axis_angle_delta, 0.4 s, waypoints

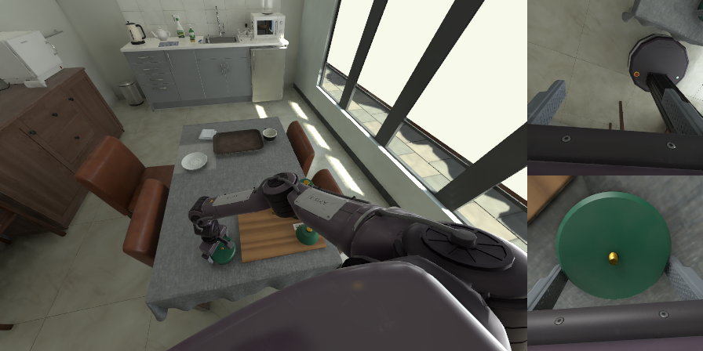R 453 28 27, 0 0 -100, -66 75 0, 110. L 292 416 578, 0 0 -100, 0 -100 0, 110. Base. Head -26 49. Camera 126 -31 808, 59 -29 -75, -43 -90 0

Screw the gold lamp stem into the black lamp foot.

right position: 0.2 -1.4 4.7; rotation: 0.40 0.02 -0.92 0.7; gripper: 7.0
left position: 0.0 0.0 0.0; rotation: 0.67 -0.73 0.12 0.1
base: 0.0 0.0 0.0
